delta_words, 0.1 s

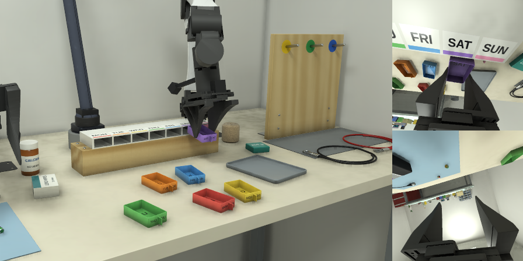R -313 225 668, 57 48 -67, 79 -10 61, 75. L 22 253 1024, 13 97 -21, 85 0 52, 39. Camera 328, 1 24 97, 100 -2 0

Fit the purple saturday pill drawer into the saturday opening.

R right 0 L left 4 down 1 away 5 tipaway 0 close 10
